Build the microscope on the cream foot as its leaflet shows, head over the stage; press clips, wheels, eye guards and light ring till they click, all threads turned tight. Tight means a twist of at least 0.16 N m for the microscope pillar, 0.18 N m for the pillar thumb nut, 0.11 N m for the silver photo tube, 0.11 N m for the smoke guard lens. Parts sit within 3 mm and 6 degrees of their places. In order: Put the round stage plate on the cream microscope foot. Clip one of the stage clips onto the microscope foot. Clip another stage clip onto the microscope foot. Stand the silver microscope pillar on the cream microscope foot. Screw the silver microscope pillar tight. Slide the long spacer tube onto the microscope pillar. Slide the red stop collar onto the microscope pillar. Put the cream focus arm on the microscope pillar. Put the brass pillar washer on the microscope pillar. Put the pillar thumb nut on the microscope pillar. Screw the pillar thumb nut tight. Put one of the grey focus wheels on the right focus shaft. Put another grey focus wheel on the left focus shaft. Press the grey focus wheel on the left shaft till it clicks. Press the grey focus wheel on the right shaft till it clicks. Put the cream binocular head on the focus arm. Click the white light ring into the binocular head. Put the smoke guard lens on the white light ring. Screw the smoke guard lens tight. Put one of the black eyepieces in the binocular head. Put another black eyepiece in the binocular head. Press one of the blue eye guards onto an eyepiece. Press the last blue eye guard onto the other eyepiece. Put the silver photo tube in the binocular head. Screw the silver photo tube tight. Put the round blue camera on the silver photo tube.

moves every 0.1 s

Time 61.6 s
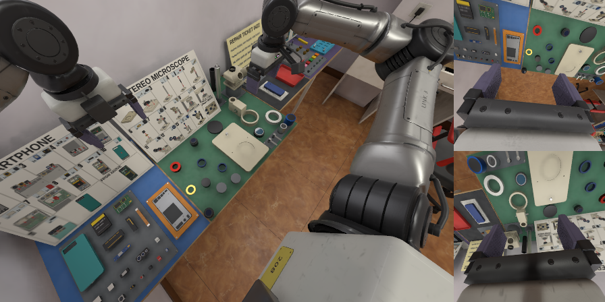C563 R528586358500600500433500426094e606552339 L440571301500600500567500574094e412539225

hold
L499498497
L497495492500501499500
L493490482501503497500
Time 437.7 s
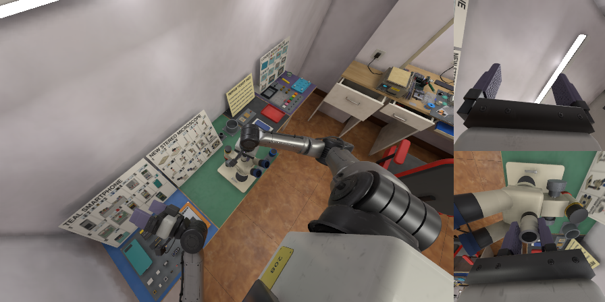C563 R521670329500600500417500555032e601630316 L433628264410484540500407463094e475662168

R499500499500560500500
R499500500500559500500
R500500500500551499500
R500501500500540499500e489518481
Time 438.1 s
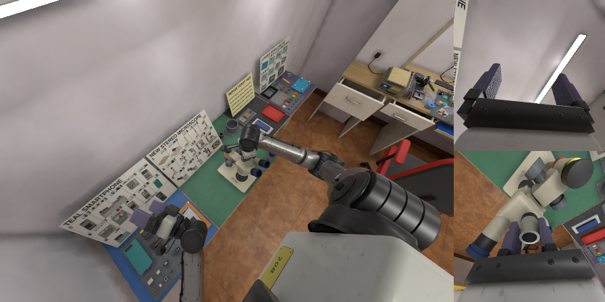C563 R521670329500600500477500597032e597641305 L433628264410484540500407463094e475662168

R500501500500530499500
R500501500500521500500
R500500499500511500500
hold
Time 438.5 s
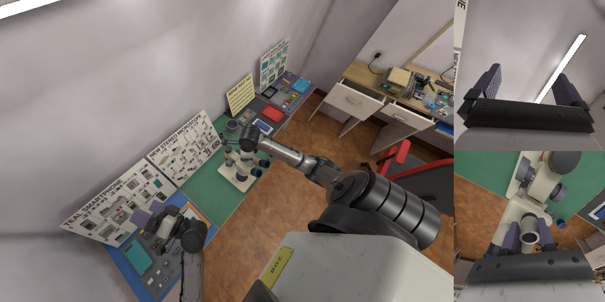C563 R521670329500600500502500600031e594645301 L433628264410484540500407463094e475662168

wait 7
R500499499
R500498499
R500498499500499500500
R500498499500497500500
R500498499500495500500
R500498499499494500500
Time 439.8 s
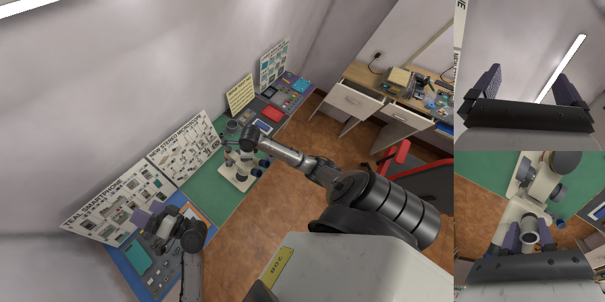C563 R521670329500600501500499600031e594645301 L433628264410484540500407463094e475662168

R500500499
hold
R500501499
R500501499500499500500
hold
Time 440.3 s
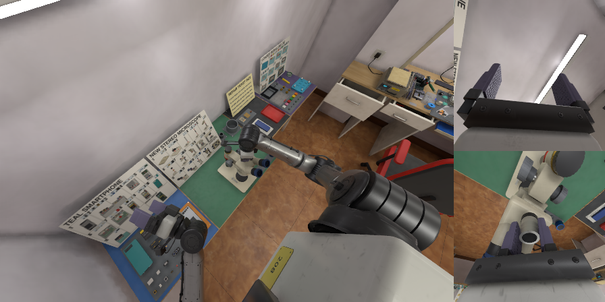C563 R520670329500600500497500600031e594645301 L433628264410484540500407463094e475662168

hold
R500500499500499500511
hold
hold
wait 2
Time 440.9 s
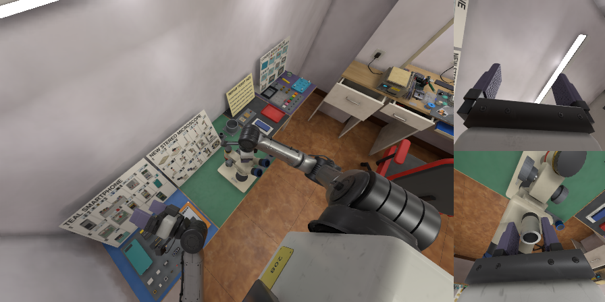C563 R520670329500600500496500600042e594645301 L433628264410484540500407463094e475662168

hold
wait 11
R500496500
R501490500
R503481502500499500500
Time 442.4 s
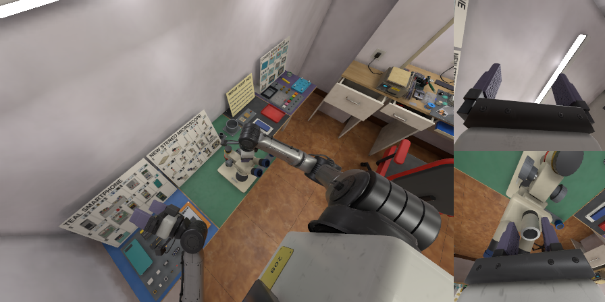C563 R521667329500600500496500600042e594644302 L433628264410484540500407463094e475662168

R506477505500498500500e504491511
R518480512500494500500
R531488520501489501522
R544500527501484501500
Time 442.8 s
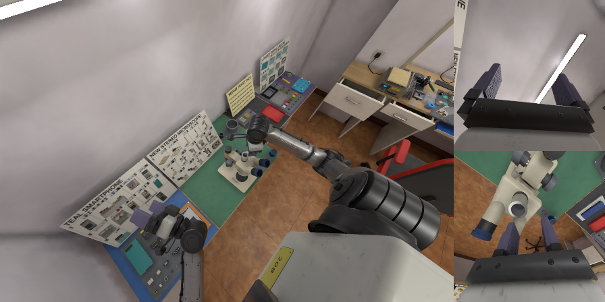C563 R530661335499600501484499599042e601639306 L433629264410484540500407463094e475662168

R550509531501481501500
R551517532501480501500
R550523531501480501500
R547530529501481500500
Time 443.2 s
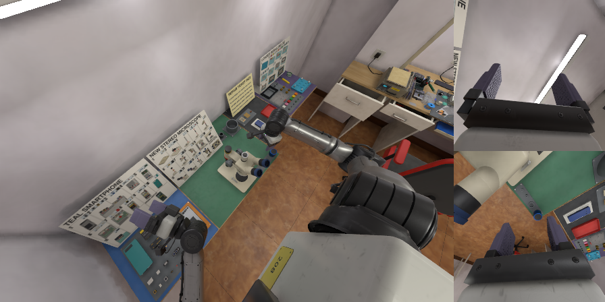C563 R550668348498600501457498590064e619626304 L433629264410484540500407463094e475662167

R544536528501482499500
R540543525500483499500
R536548523499485499500
R531554520499486498500
